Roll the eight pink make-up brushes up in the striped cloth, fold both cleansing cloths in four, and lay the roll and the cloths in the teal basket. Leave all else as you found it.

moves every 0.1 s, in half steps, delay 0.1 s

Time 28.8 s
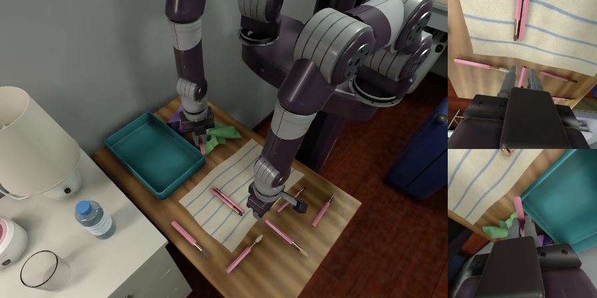C553 R480672383500600501405500469013e487546393 L526682327500600500568500573029e541557340

R542504429498462499500 L531496482
R543504428498462499500 L530498480500498500500
R544506426498464499500 L530502480
R546512427498466499500 L528506480500498500503
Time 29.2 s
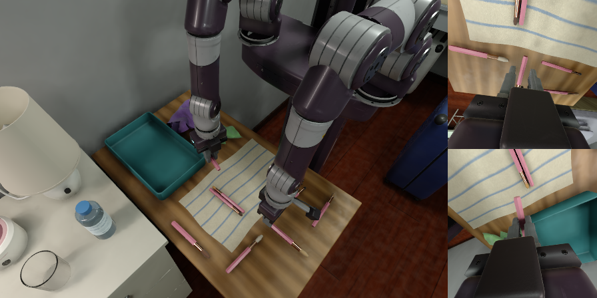C553 R489673367500600501417501445013e497549385 L532682323499600500568500573029e546557336

R548528430498472499500 L527510482
R551542434498480499500 L527510482498498499500
R552550437498482499500 L527512482498498499500
R550552440497484501500 L527510482
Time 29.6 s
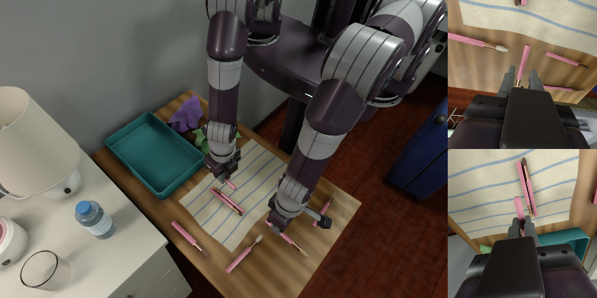C553 R499681352500600501428501431013e506559376 L538685319500600500567500574032e549559332

R540542455497488501500 L522508487500498500500
R529526470498492499500 L514504494500498500503
R514512485 L505502498
hold
